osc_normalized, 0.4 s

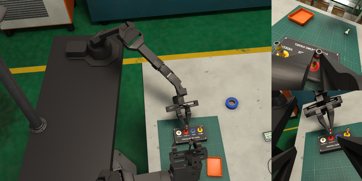R 507 -152 180, -18 84 -52, 98 20 -2, 66. L 524 -12 77, 22 -80 -56, -97 -26 -1, 10. Camera 458 -802 1546, -10 55 -83, 99 6 -8

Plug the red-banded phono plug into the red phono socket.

[0.000, 0.000, 0.000, 0.000, 0.000, 0.000, -0.99, -0.001, 0.028, 0.002, 0.014, -0.002, 0.005, 1.00]
